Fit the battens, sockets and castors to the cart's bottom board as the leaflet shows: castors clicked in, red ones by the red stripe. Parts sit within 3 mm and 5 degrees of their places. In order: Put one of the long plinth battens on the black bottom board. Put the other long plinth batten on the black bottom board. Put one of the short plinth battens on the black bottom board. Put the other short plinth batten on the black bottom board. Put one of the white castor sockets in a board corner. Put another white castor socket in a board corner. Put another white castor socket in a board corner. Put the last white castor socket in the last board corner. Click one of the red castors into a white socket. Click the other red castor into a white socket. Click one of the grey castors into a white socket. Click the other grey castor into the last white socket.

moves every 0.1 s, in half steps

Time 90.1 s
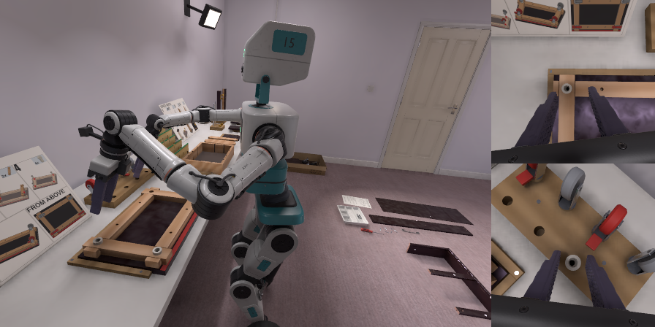C522 R375627505464591481453500588043e444567578 L399600399466594500499500600051e484571372

R500500500500500500460
R500500500500500500466
hold
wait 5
R500492500
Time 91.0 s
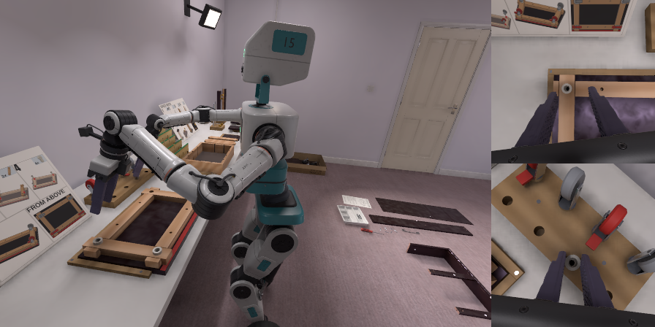C522 R375627505464591481453500588025e444567578 L399600399466594500499500600051e484571372

R500482500
R500468500
R504460496
R527464470
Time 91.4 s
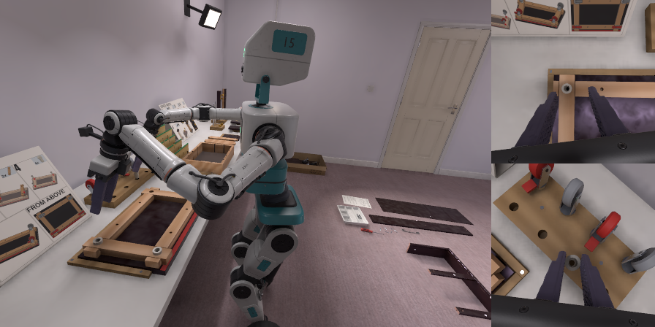C522 R376620504464591481454500589025e444564578 L399600399466594500499500600051e484571372

R553472442
R568482426
R574492420e491484457
R574494418
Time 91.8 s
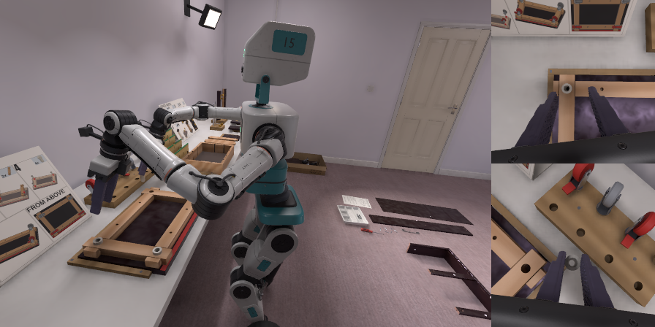C522 R389616489463591481454500589025e442561571 L399600399466594500499500600051e484571372

R574494420
R566498430
R551500443
R527506467
